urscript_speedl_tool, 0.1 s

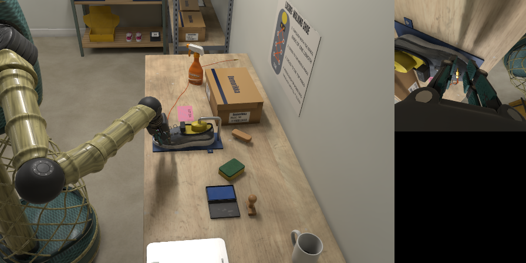R -106 945 1113, 17 91 38, -97 23 -11, 25. Base. Camera 1032, 2 63 77, 100 -4 0

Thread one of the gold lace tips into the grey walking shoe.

speedl(in_tool([0.001, -0.011, 0.044, 0.00, 0.00, 0.00]), a=5)
rq_move(210)
set_base([0.000, 0.000, 0.00])
